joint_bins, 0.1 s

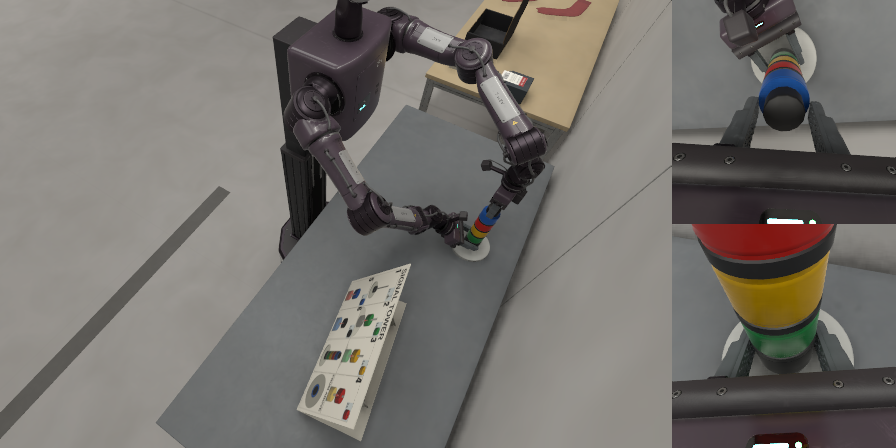R joints 63 22 -120 75 19 -34 -89, 610 -2 837, 79 35 -50, 41 -91 0, 55. L joints 100 -10 -120 39 -77 30 132, 609 -3 1032, 0 0 -100, 14 99 0, 49. Torso joints 813. Base. Camera 506 -812 1937, -26 46 -85, 85 53 3

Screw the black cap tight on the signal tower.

128 128 128 128 128 128 128 105 128 127 127 126 127 129 127 30 128 128 128 128
